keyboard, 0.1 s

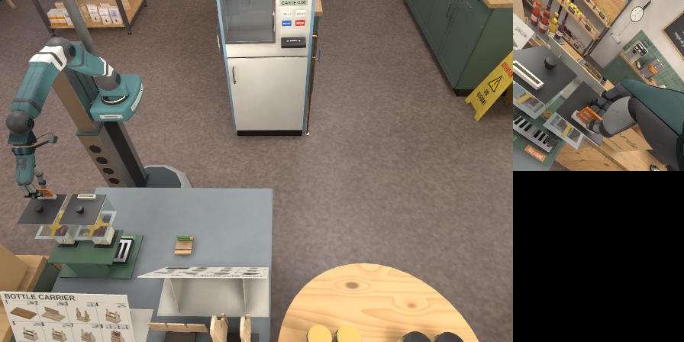R -788 899 701, -1 100 -3, -5 -3 -100, 14, tips 15 32 124, 24 61 125, 6 61 125. Base. Camera 2067, -4 76 64, 100 5 0

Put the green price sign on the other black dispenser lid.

> r9 w1
